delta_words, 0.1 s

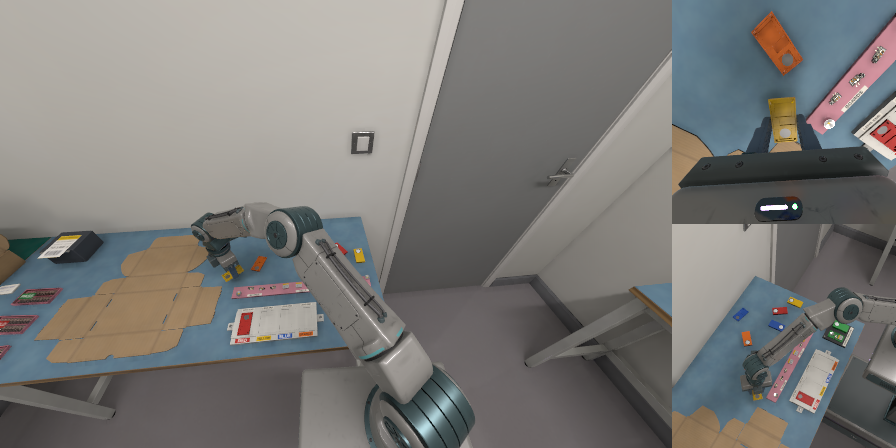R -380 684 482, -1 100 1, 71 1 -71, 35. Base. Camera 734, 0 68 73, 100 0 0

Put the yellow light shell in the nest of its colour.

R right 34 up 8 near 38 cw 29 close 2
